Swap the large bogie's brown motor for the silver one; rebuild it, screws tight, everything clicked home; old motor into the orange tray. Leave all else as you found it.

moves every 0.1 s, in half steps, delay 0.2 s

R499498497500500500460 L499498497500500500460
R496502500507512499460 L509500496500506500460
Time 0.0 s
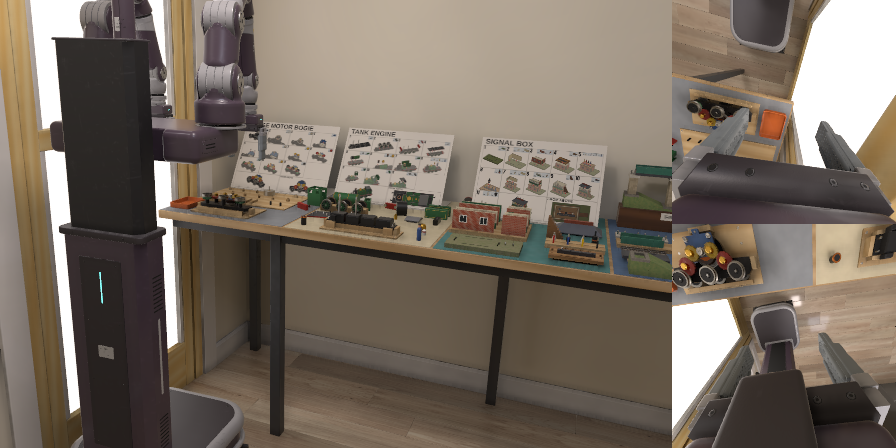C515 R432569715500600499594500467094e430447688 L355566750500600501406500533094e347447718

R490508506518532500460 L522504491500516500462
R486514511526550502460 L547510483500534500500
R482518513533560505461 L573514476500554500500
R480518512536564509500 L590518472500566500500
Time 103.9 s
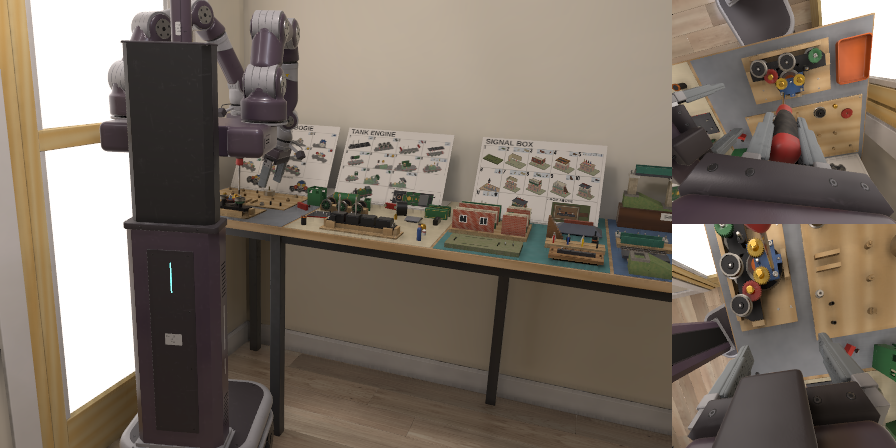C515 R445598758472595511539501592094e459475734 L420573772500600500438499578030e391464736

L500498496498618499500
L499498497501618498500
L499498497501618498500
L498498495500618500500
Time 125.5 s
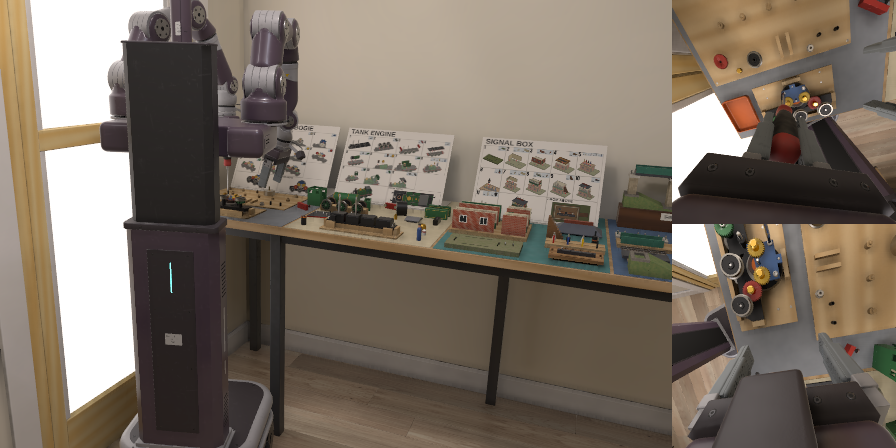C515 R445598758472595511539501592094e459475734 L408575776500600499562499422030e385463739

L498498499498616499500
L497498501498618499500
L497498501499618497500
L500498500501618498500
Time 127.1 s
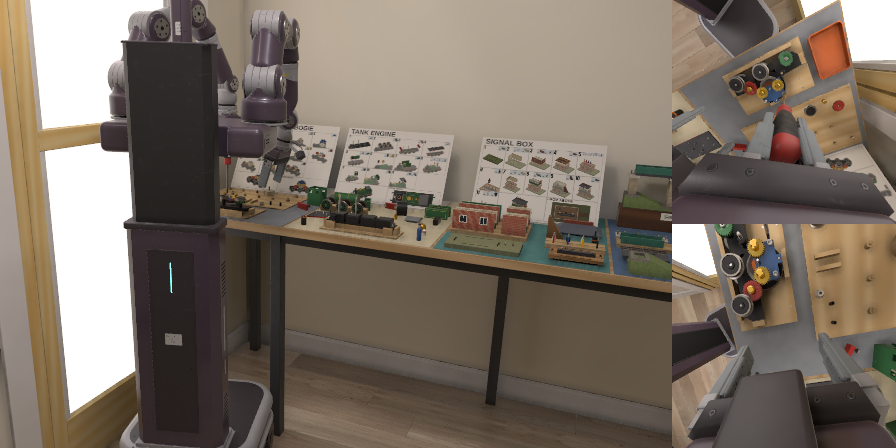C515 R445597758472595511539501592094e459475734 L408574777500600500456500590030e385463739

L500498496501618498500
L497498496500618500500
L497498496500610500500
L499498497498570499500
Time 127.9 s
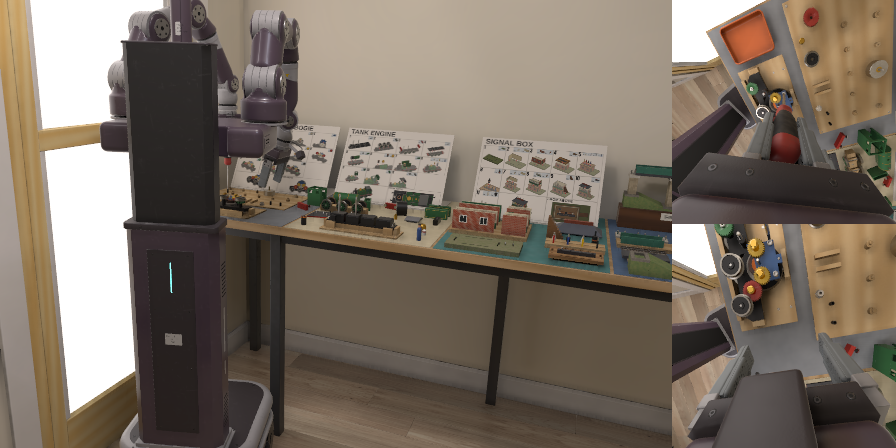C515 R445598758472595511539501592094e459475734 L408574776500600500581500559030e385463739

L500508496
L500514496501492498500
L501510498500452500500
L499504502502408501500
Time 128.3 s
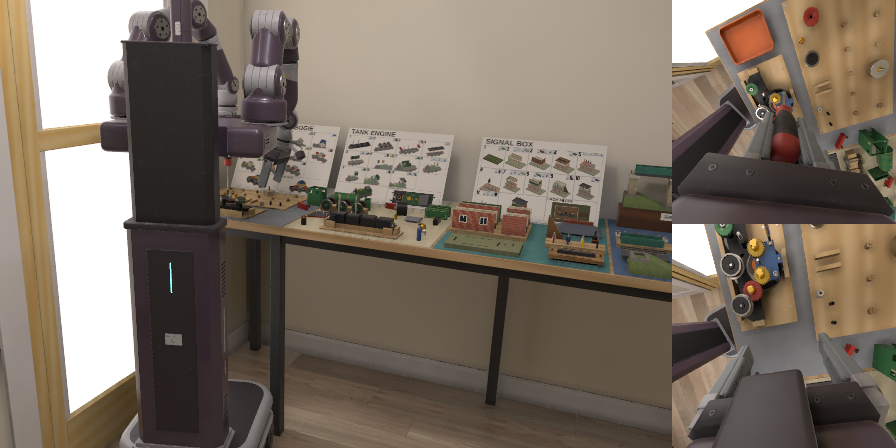C515 R445597758472595511539501592094e459475734 L409575776500600500581500559030e386463739

L496504503502384501500
L496504503502378501500
L496504503502378501500
L495504502502378501500
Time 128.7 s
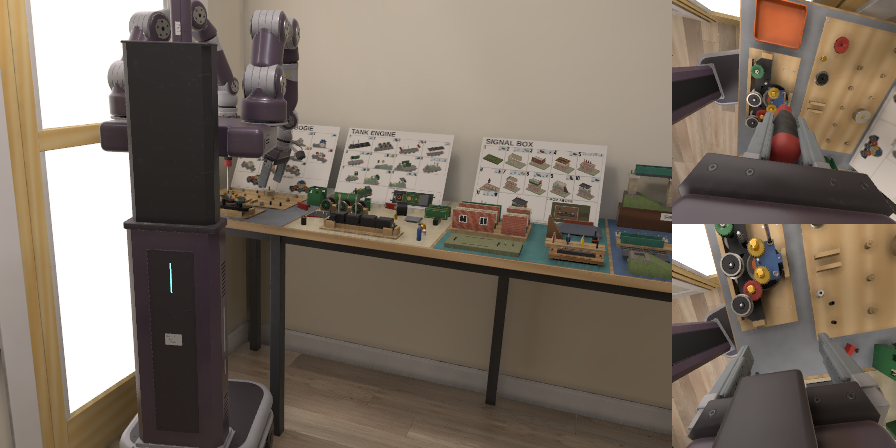C515 R445597758472595511539501592094e459475734 L409576776501600500528500596030e386464739

L495504502501378503500
L496504500501378503500
L494504499503378504500
L495504497503380504500
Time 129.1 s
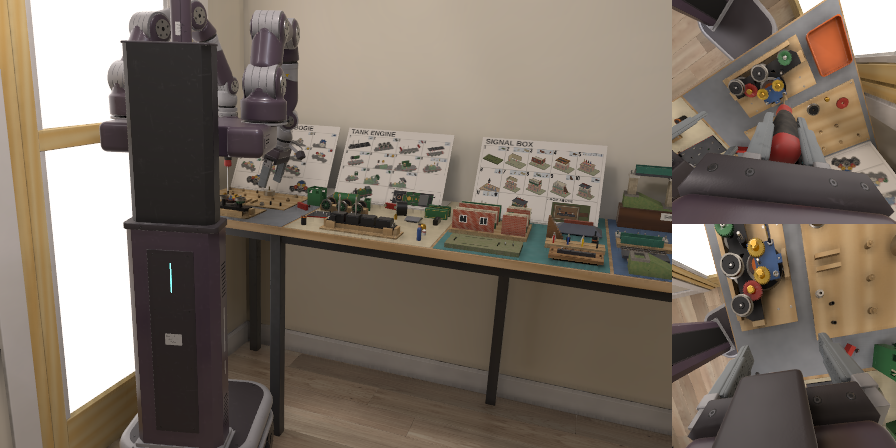C515 R445598758472595511539501592094e459475734 L408576777501600499443501582030e385464740

L495504497501380503500
L495504497501378503500
L493504496502378501500
L496504496502378501500
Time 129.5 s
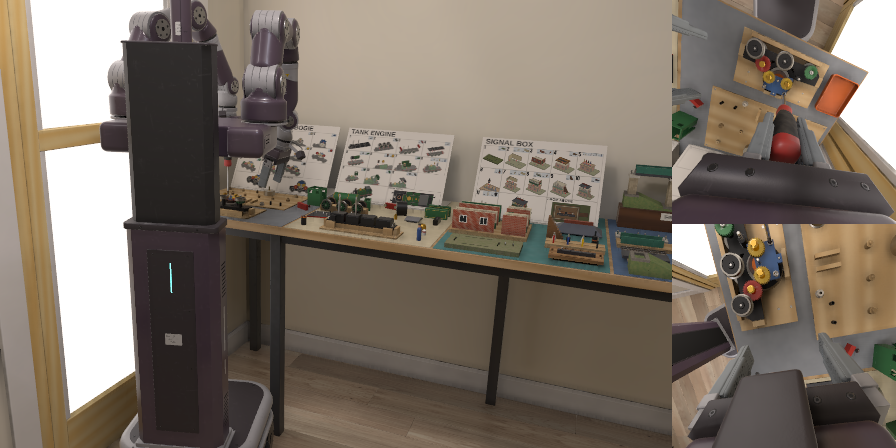C515 R445598758472595511539501592094e459475734 L408576777500600500400500509030e386464740

L496504496501378503500
L497504496499380502500
L497504496500380500500
L498504495502378501500
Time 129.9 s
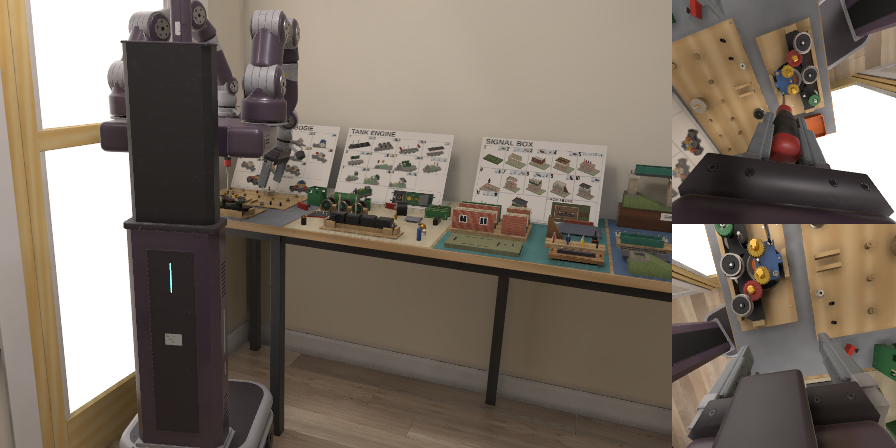C515 R445598758472595511539501592094e459475734 L408576777500600500430500428030e385464740

L498504495502378501500
L500504496502378501500
L499504497500378500500
L499502497502388501500
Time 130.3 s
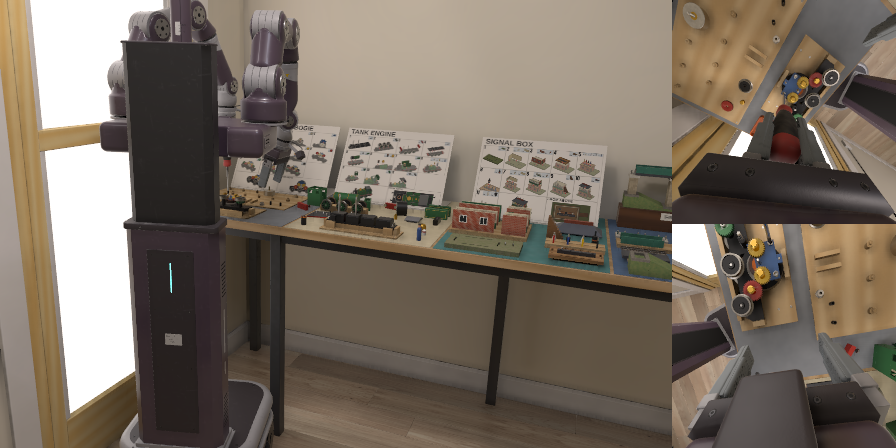C515 R445597758472595511539501592094e459475734 L407576776500600500510500401030e385464739

L499496497502436501500
L499488497502496501500
L498486499501556498500
L498492499501596498500
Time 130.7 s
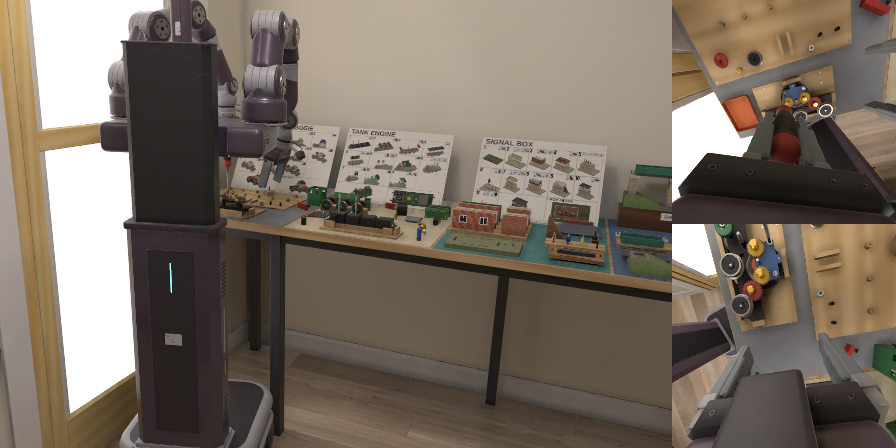C515 R445598758472595511539501592094e459475734 L408575776500600499565500424030e385464739

L497496501500614500500
L497498501498616499500
L497498501498618499500
L498498499498618499500
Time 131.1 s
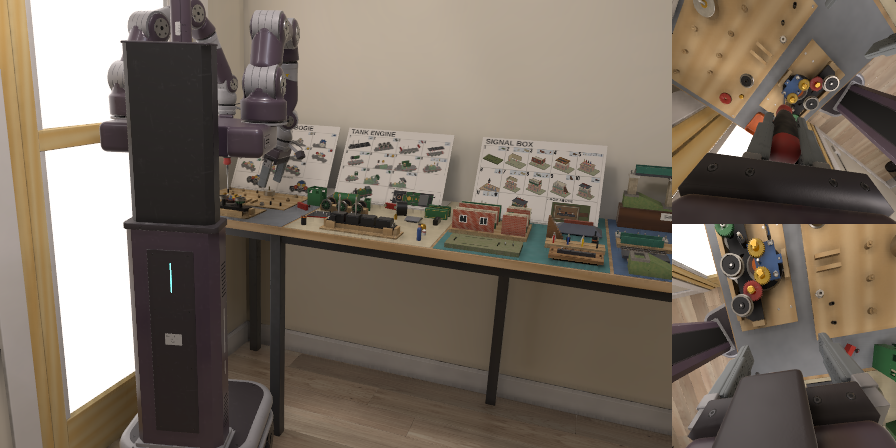C515 R445597758472595511539501592094e459475734 L407574776500600500501500400030e385463739

L500498500501618498500
L500498500501618498500
L498498499498618499500
L500498500498618499500
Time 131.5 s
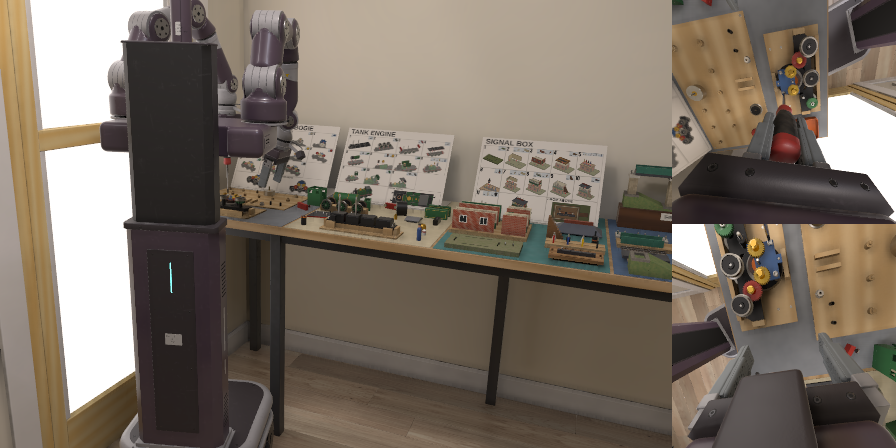C515 R445597758472595511539501592094e459475734 L408574777500600500425500434030e385463739

L500498500500618500500
L501498498500618500500
L501498498500618500500
L501498498498618499500
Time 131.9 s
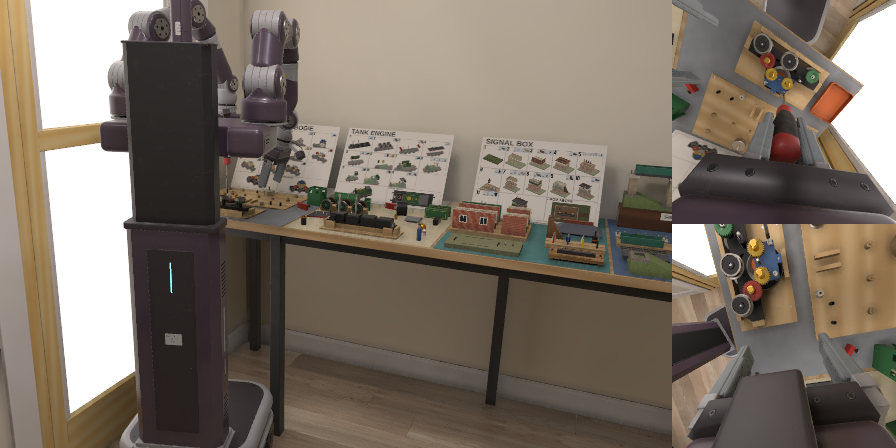C515 R445598758472595511539501592094e459475734 L408574777500600500401499514030e385463739

L501498498498618499500
L501498498501618498500
L500498496501618498500
L500498496500618500500
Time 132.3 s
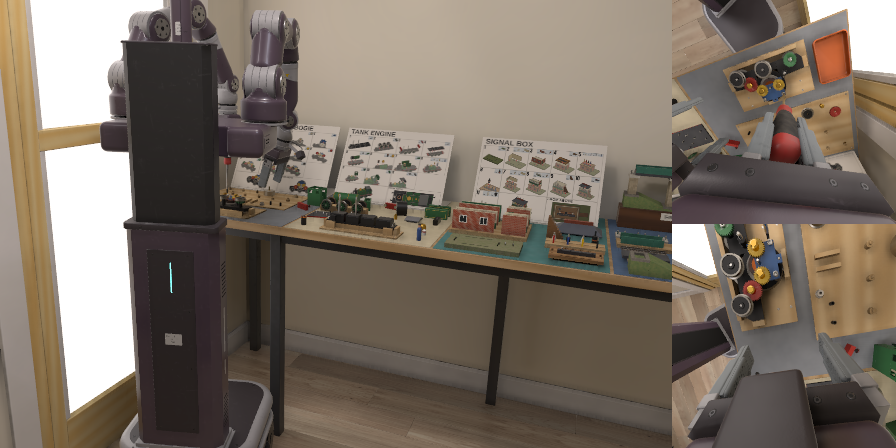C515 R445597758472595511539501592094e459475734 L408574777500600500447500585030e385463739

L500498496500618500500
L499498497498618499500
L497498496498618499500
L497498496501610498500
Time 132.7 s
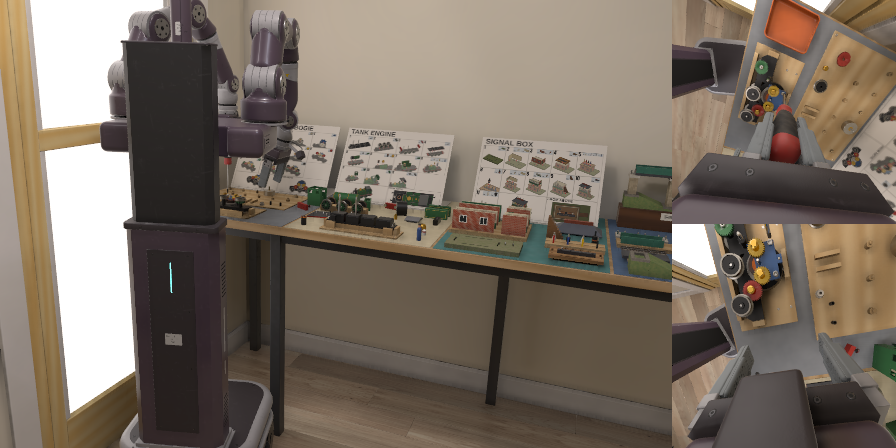C515 R445597758472595511539501592094e459475734 L409574777500600500530500595030e385463739

L497498496501570498500
L497498496500526500500
L499498497
hold
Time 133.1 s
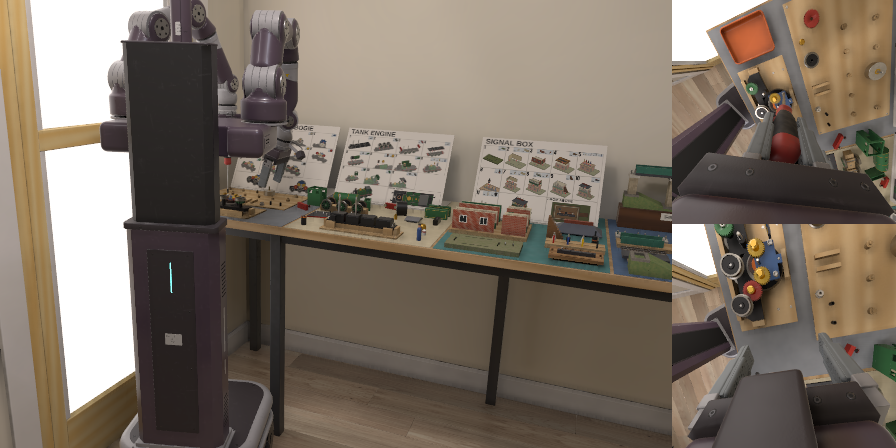C515 R445598758472595511539501592094e459475734 L408574776500600500581500559030e385463739

hold
L500498496
L501500494
L501508494500502500500
L499512497500494500500
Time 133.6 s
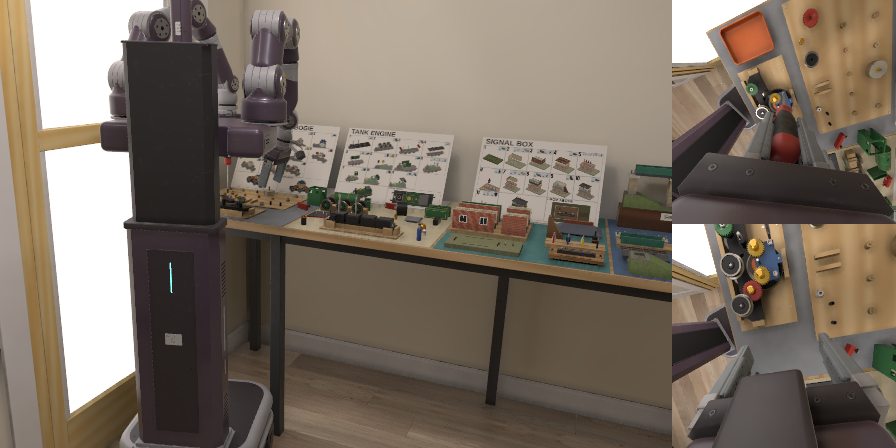C515 R445598758472595511539501592094e459475734 L408574776500600500581500559030e385463738

L500508500500452500500
L499504502500406500500
L496504503502384501500
L496504503502378501500
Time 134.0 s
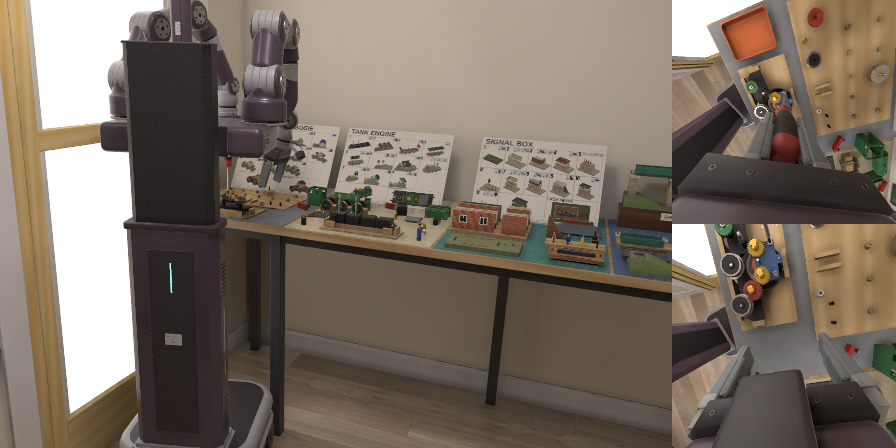C515 R445597758472595511539501592094e459475734 L409575776500600500572500569030e386464739

L496504503502378501500
L495504502502378501500
L496504500502378501500
L494504499501378503500
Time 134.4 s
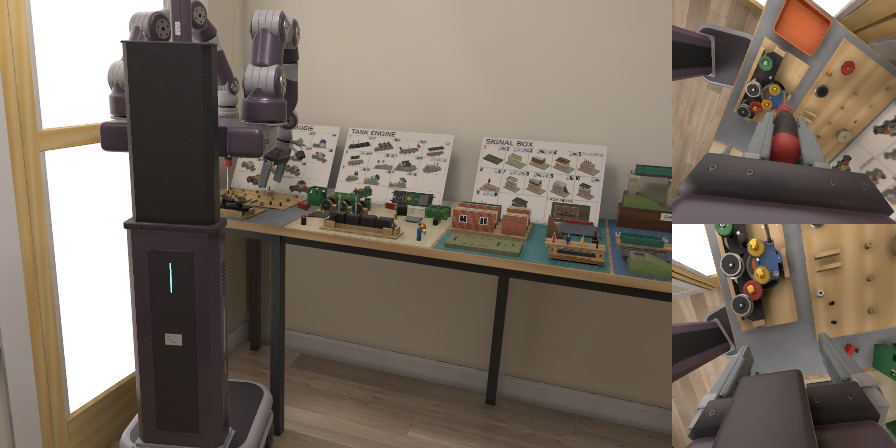C515 R445598758472595511539501592094e459475734 L409575777500600500495500600030e386464740

L494504499501378503500
L494504499501378503500
L495504497501378503500
L495504497501380503500
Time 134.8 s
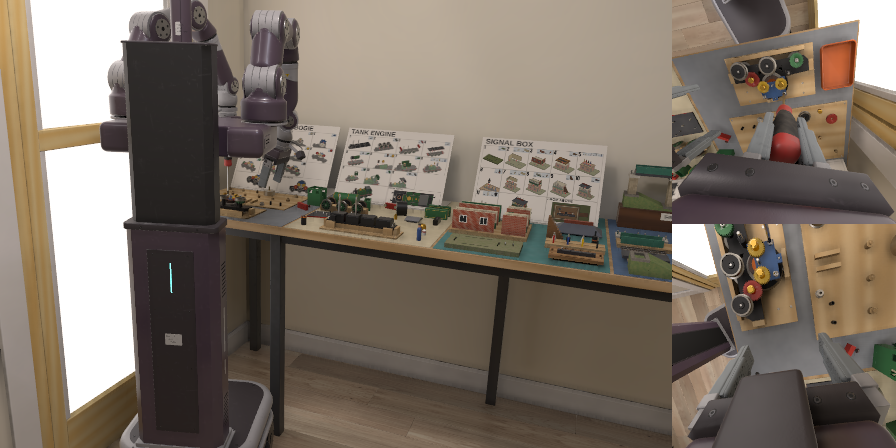C515 R445598758472595511539501592094e459475734 L408575777500600500420500559030e385464740

L494504495501380503500
L494504495500378500500
L496504496500378500500
L496504494499378502500
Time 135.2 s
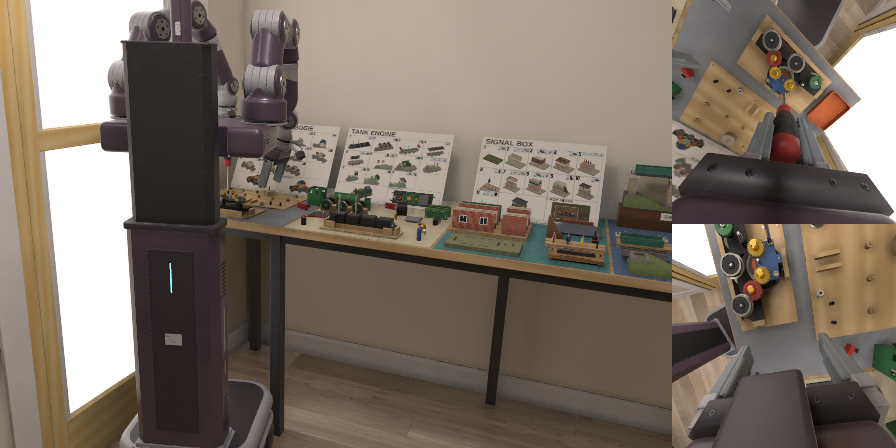C515 R445598758472595511539501592094e459475734 L408575777500600500403500476030e385464739

L498504495499378502500
L498504495500378500500
L498504495500378500500
L500504496500378500500
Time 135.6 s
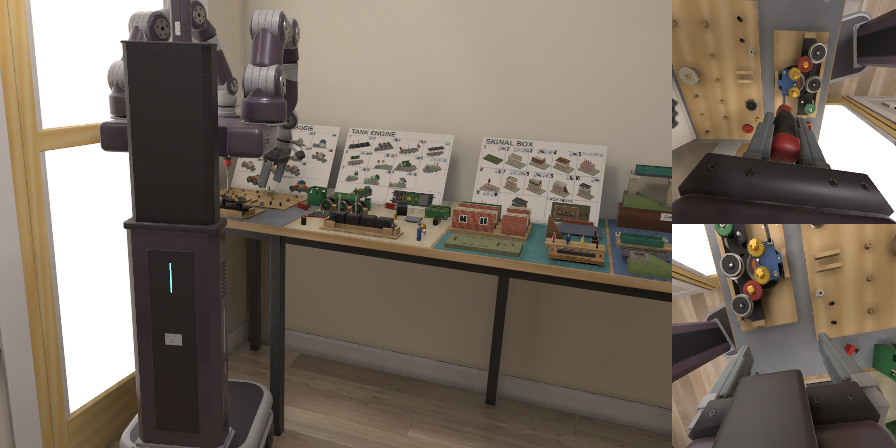C515 R445598758472595511539501592094e459475734 L408575777499600500457500410030e385464739

L500504496500380500500
L500502496500388500500
L500494496
L499486497501496498500
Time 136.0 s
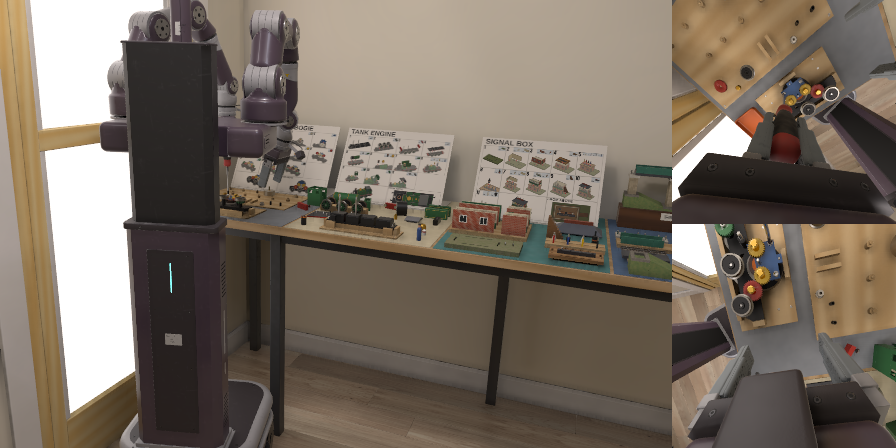C515 R445597758472595511539501592094e459475734 L408575776500600499542500409030e385464739

L498486499501556498500
L498492499500596500500
L498498499500614500500
L498498499498616499500
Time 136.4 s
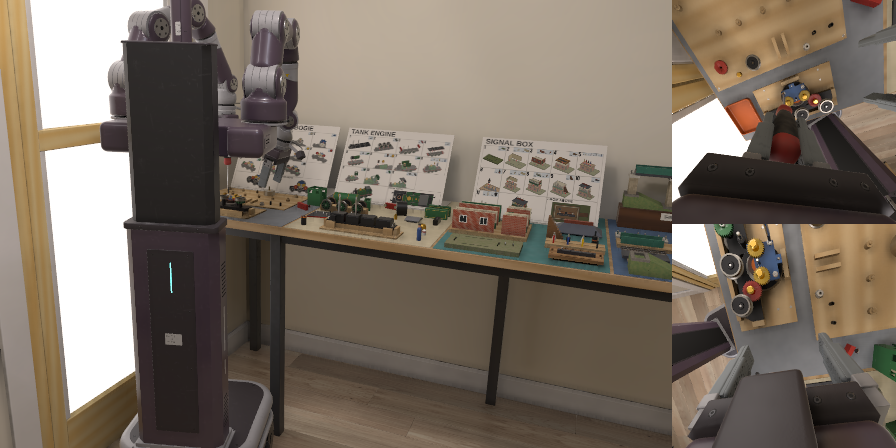C515 R445598758472595511539501592094e459475734 L408574776500600500551500414030e385462738

L497498501498616499500
L497498501501618498500
L498498499501618498500
L500498500498618499500
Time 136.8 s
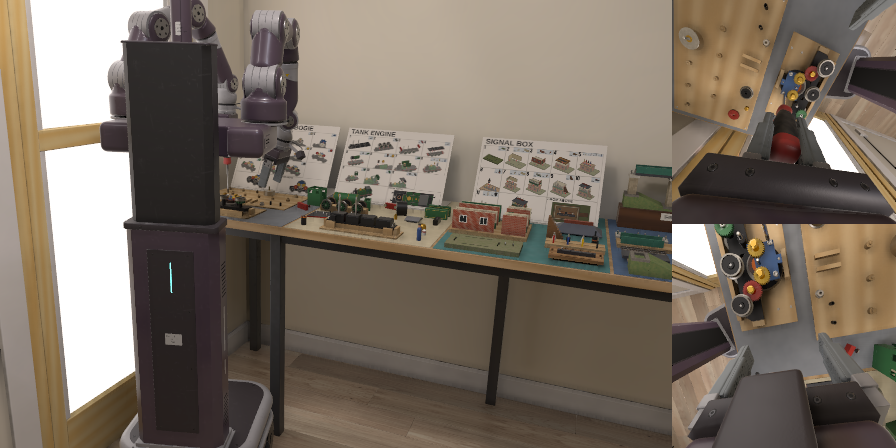C515 R445597758472595511539501592094e459475734 L408574776499600499470499405030e385463739

L500498500498618499500
L500498500500618500500
L500498500500618500500
L501498498500618500500
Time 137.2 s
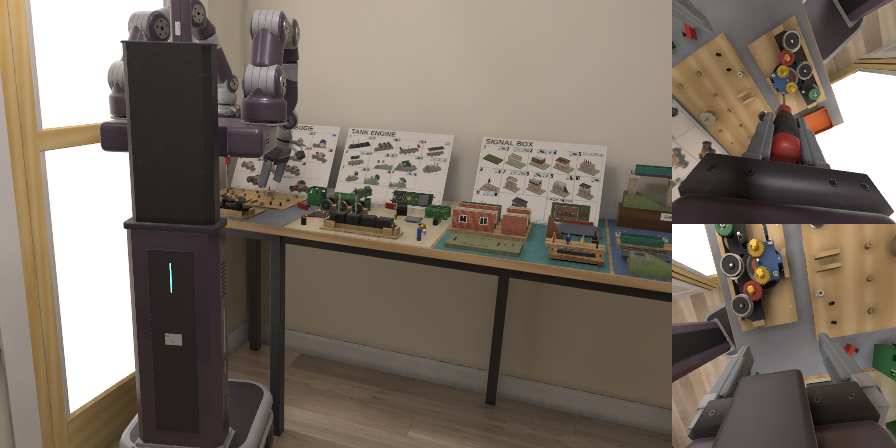C515 R445597758472595511539501592094e459475734 L408574777500600500408500461030e385463739

L501498498498618499500
L501498498498618499500
L501498498499618497500
L499498497501618498500
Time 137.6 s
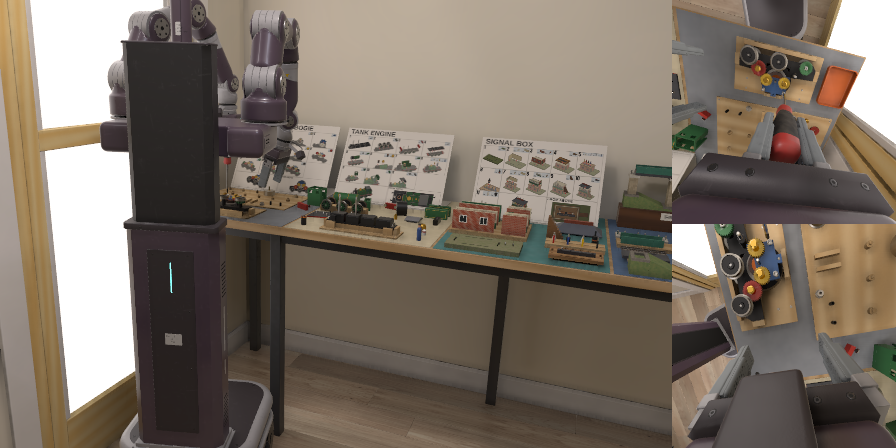C515 R445597758472595511539501592094e459475734 L408574777499600500411499545030e385463739

L499498497500618500500
L500498496500618500500
L500498496500618500500
L500498496501618498500
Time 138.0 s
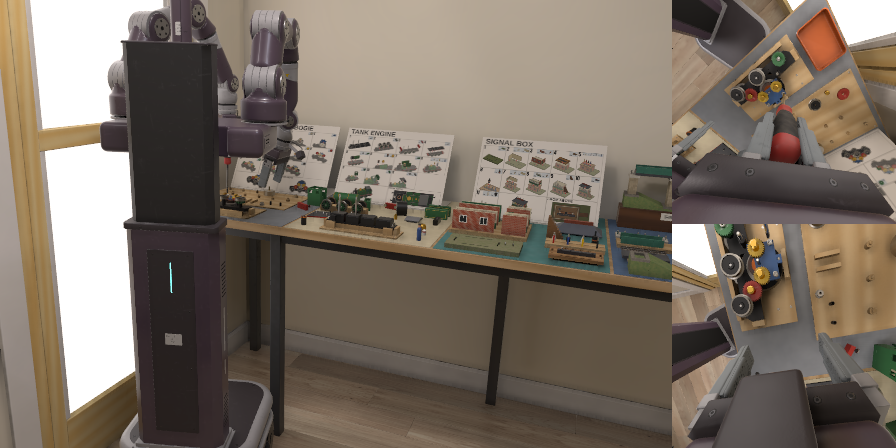C515 R445598758472595511539501592094e459475734 L408574777500600500477500597030e385463739

L500498496499618497500
L497498496498610499500
L496498498500570500500
hold
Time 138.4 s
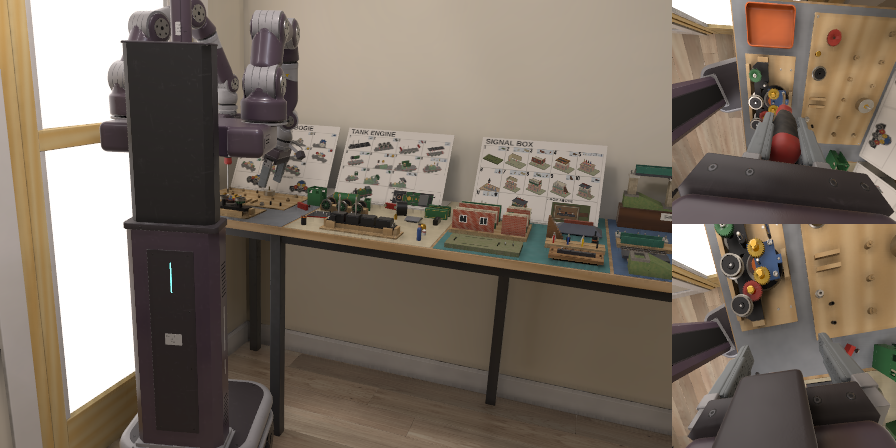C515 R445598758472595511539501592094e459475734 L409574776501600500559500581030e385462738

L499498497
L499498497500500500500
L499498497
L500500496
L501502494
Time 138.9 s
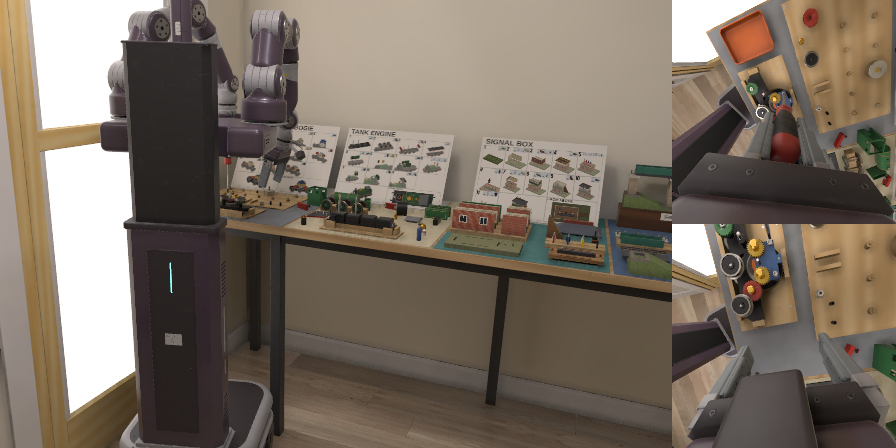C515 R445598758472595511539501592094e459475734 L408574776500600500581500559030e385462738

L501508494
L499512497500494500500
L497508501500452500500
L497504501500408500500
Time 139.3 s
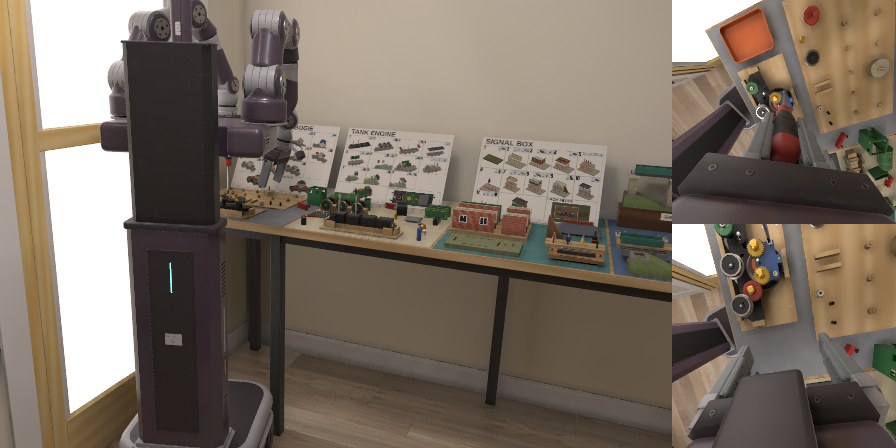C515 R445597758472595511539501592094e459475734 L409575776500600500581500559030e386463739

L497504501502384501500
L496504503502378501500
L496504503501378503500
L495504502501378503500
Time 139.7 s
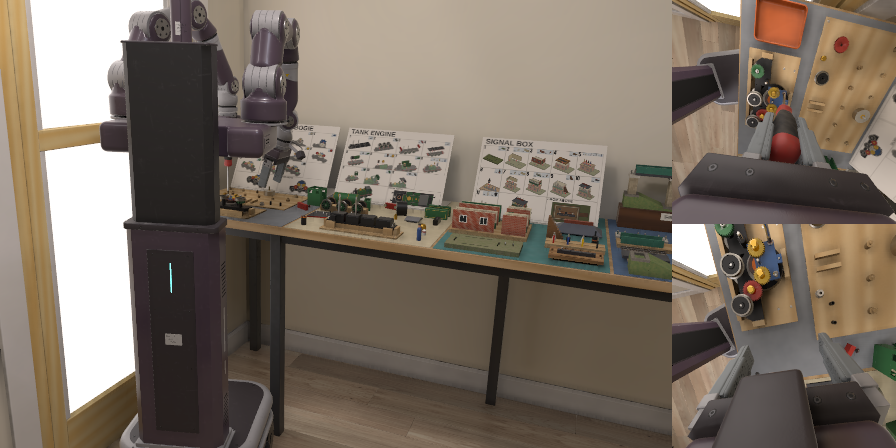C515 R445598758472595511539501592094e459475734 L409575776501600500528500596030e386464739

L494504499501378503500
L494504499502378501500
L494504499501380503500
L494504499499380502500
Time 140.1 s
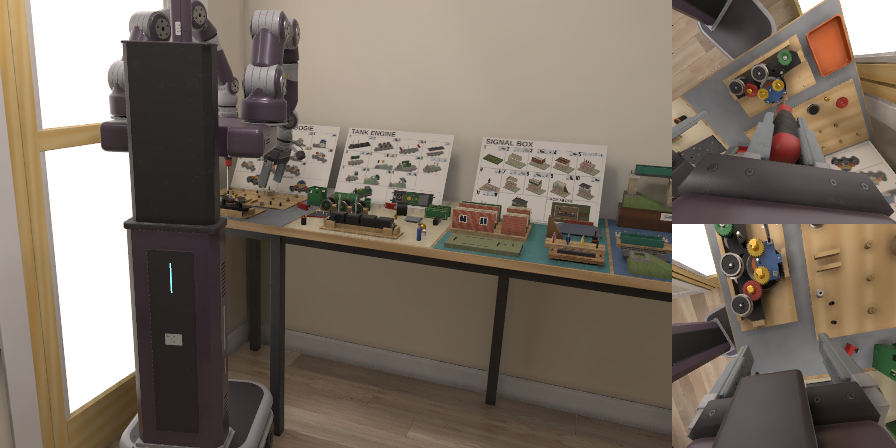C515 R445598758472595511539501592094e459475734 L409575777500600500443500582030e386464739

L493504496499378502500
L494504495501378503500
L494504495501378503500
L496504496499378502500
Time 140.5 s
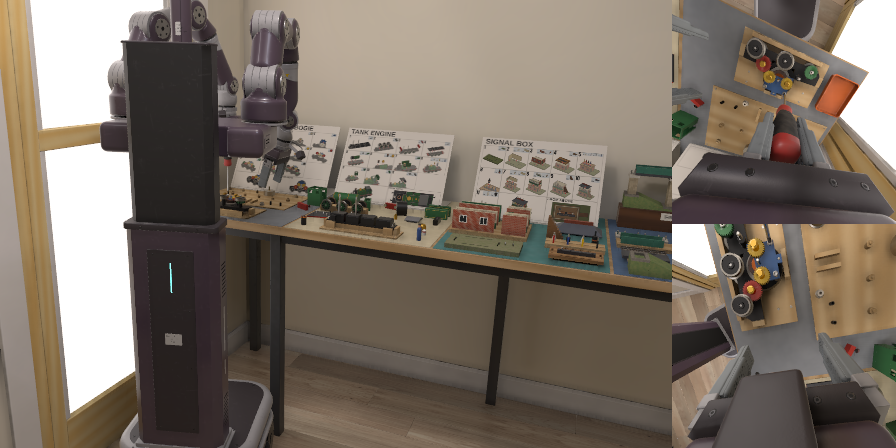C515 R445598758472595511539501592094e459475734 L408575777500600500400500508030e385464739

L496504496499378502500
L496504494500380500500
L496504494500380500500
L496504494500378500500
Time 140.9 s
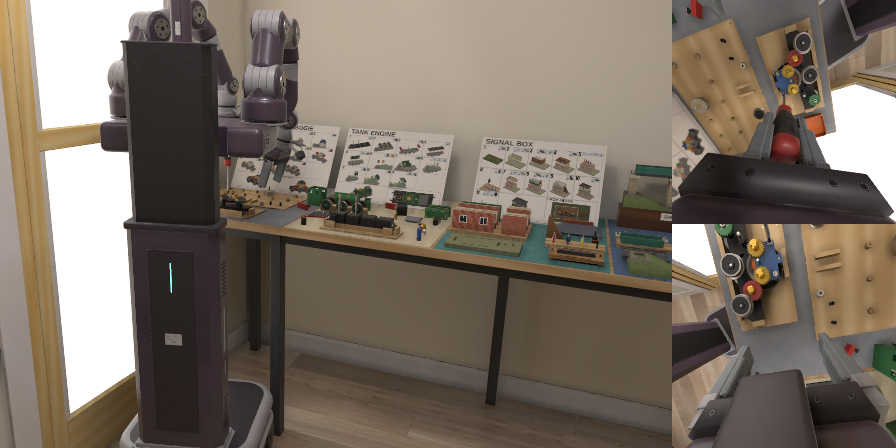C515 R445598758472595511539501592094e459475734 L408575777499600500430500428030e385464739

L498504495500378500500
L500504496500378500500
L500504496500378500500
L500502496500388500500
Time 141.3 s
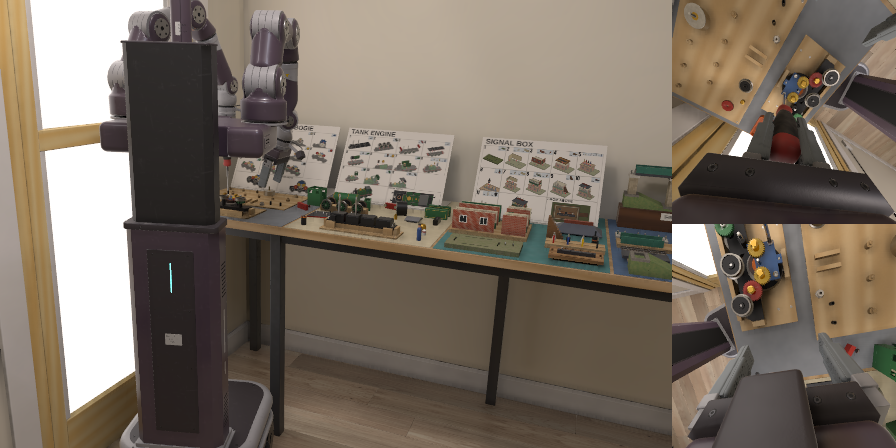C515 R445597758472595511539501592094e459475734 L408575776499600500510500401030e385463739

L499494497500436500500
L499488497501496498500
L498486499501556498500
L496492498498596499500
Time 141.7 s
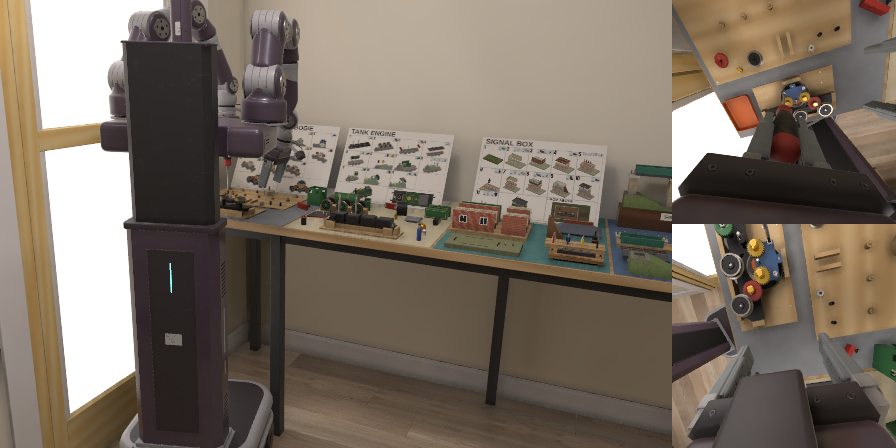C515 R445598758472595511539501592094e459475734 L408575776500600500565500424030e385463739

L496496498498614499500
L497498501498616499500
L499498502501618498500
L500498500501618498500
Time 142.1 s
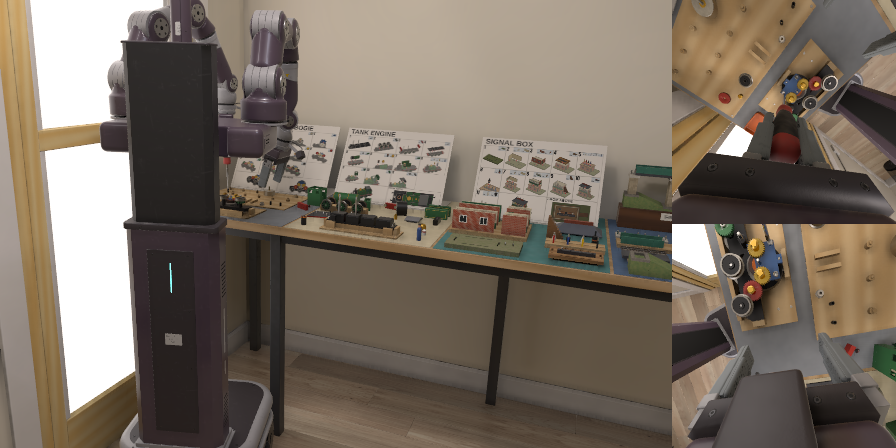C515 R445597758472595511539501592094e459475734 L407573776500600499501499400030e385462738

L498498499500618500500
L498498499498618499500
L500498500498618499500
L500498500500618500500
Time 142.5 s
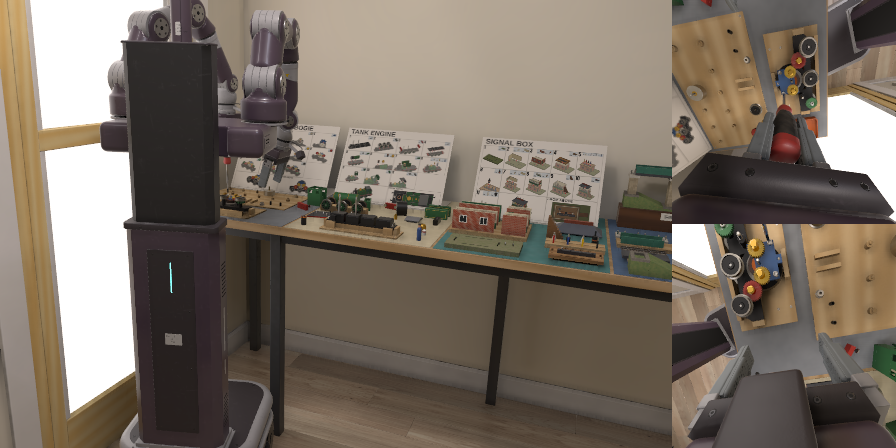C515 R445597758472595511539501592094e459475734 L407573776499600500425500434030e385462738

L500498500500618500500
L501498498498618499500
L501498498498618499500
L501498498501618498500
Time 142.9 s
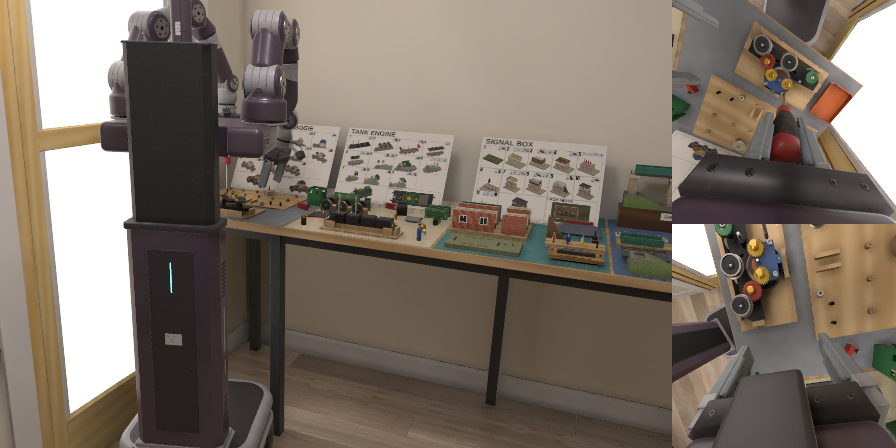C515 R445598758472595511539501592094e459475734 L408573777499600500401499515030e385462738

L501498498501618498500
L499498497500618500500
L500498496500618500500
L500498496498618499500
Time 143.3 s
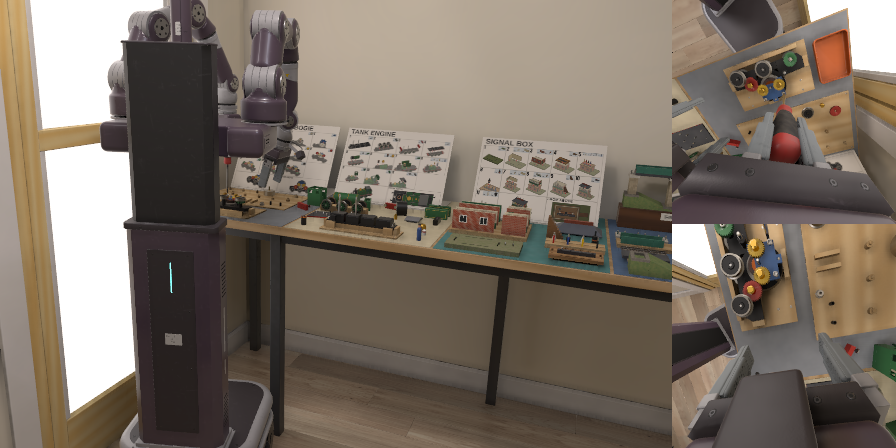C515 R445597758472595511539501592094e459475734 L408573777500600500447500585030e385462738

L500498496498618499500
L499498497501618498500
L499498497501618498500
L497498496500610500500
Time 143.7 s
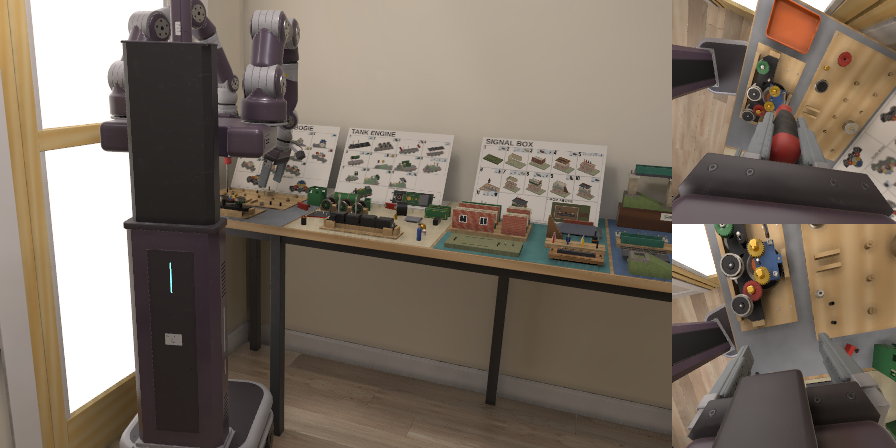C515 R445598758472595511539501592094e459475734 L409574776500600500530500595030e385462738

L497498496500570500500
hold
L499498497
L499498497500500500500
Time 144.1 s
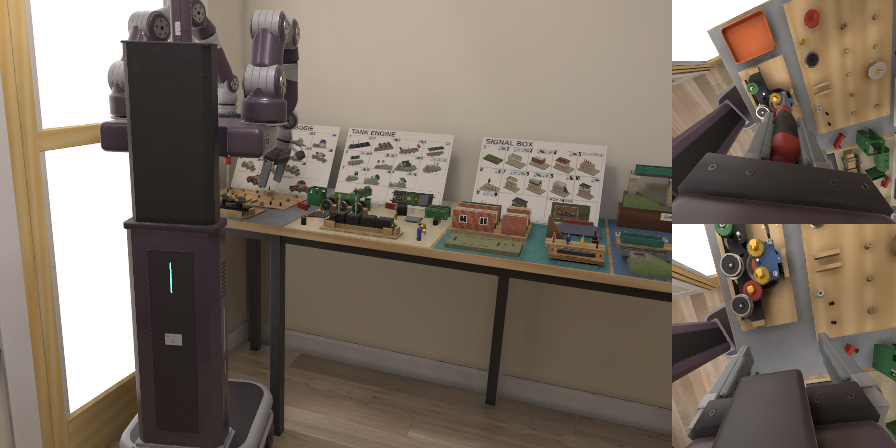C515 R445598758472595511539501592094e459475734 L408574776500600500581500559030e385462738

hold
L500500496
L502502496
L500508496
L499512497500492500500
L500508500500452500500
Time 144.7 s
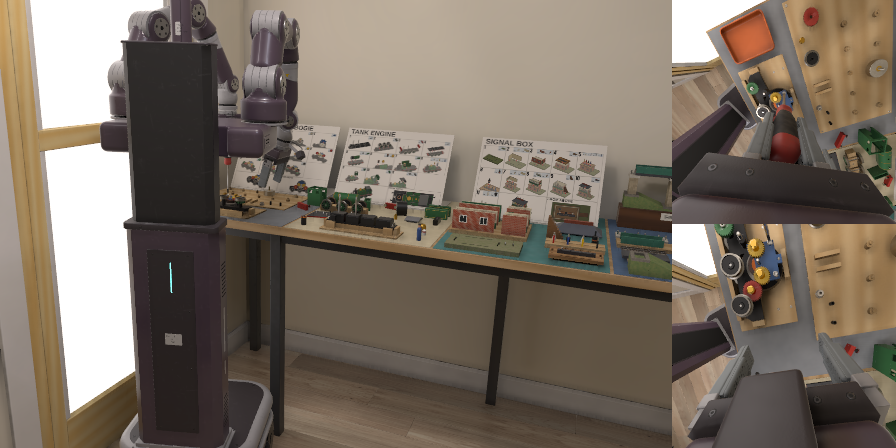C515 R445598758472595511539501592094e459475734 L409574776500600500581500559030e385463738

L499504502500408500500
L496504503502384501500
L496504503502380501500
L495504502502378501500
